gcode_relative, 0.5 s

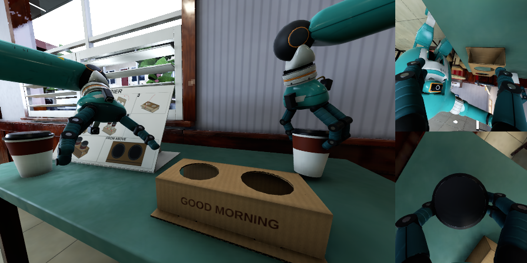R 430 -378 100, 1 -37 -93, -100 -4 1, 72, tips 0 -47 145, 12 43 141, -12 40 141. L 449 65 103, -64 -43 -64, 64 -76 -12, 126, tips 0 75 146, 12 -74 147, -12 -74 147. Base. Camera 178 -22 167, 96 -23 -14, -23 -97 0

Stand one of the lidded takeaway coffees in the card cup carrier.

T1 G91 G1 X-24.1 Y38.7 Z67.1 A-0.3 B-0.2 C-4.5 S55.3
T1 M100 (middle) 0.0 1.3 1.0
